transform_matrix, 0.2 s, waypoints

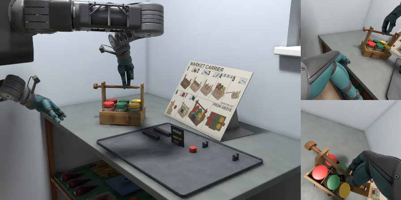R 517 -138 171, -15 -25 -96, 84 48 -26, 7, tips 15 35 124, 24 57 125, 6 57 125, -10 42 56. L 193 -81 84, 40 -56 -72, -71 -69 15, 96, tips 15 12 123, 21 -106 124, 4 -106 125, -13 -107 122. Base. Camera -543 -1120 474, 76 60 -25, 62 -78 0
right matrix: -0.522 0.839 -0.152 0.517 0.842 0.479 -0.246 -0.138 -0.134 -0.257 -0.957 0.171; gripper: 0.007; thumb: 0.015 0.035 0.124; index: 0.024 0.057 0.125; middle: 0.006 0.057 0.125; ring: -0.010 0.042 0.056
left matrix: 0.584 -0.707 0.400 0.193 -0.453 -0.692 -0.562 -0.081 0.674 0.147 -0.724 0.084; gripper: 0.096; thumb: 0.015 0.012 0.123; index: 0.021 -0.106 0.124; middle: 0.004 -0.106 0.125; ring: -0.013 -0.107 0.122
base: 0.000 0.000 0.000

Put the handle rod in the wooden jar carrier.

right matrix: -0.522 0.840 -0.152 0.518 0.842 0.479 -0.247 -0.139 -0.135 -0.257 -0.957 0.172; gripper: 0.000; thumb: 0.017 0.053 0.118; index: 0.022 0.048 0.122; middle: 0.006 0.048 0.121; ring: -0.010 0.041 0.057
left matrix: 0.584 -0.706 0.400 0.193 -0.453 -0.692 -0.562 -0.081 0.674 0.147 -0.724 0.084
